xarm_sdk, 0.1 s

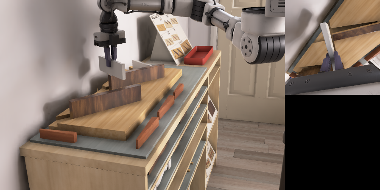R 780 -85 156, 0 0 -100, -58 -81 0, 12. Base. Camera 227 1092 477, 33 -89 -33, -94 -33 -3
arm.set_servo_cartesian([779.8, -84.8, 156.2, -180.0, 0.2, -35.7])
arm.set_gripper_position(96)
base.move(0.0, 0.0, 0.0)

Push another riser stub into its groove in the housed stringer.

arm.set_servo_cartesian([779.8, -84.8, 146.2, -180.0, 0.2, -35.7])
arm.set_gripper_position(4)
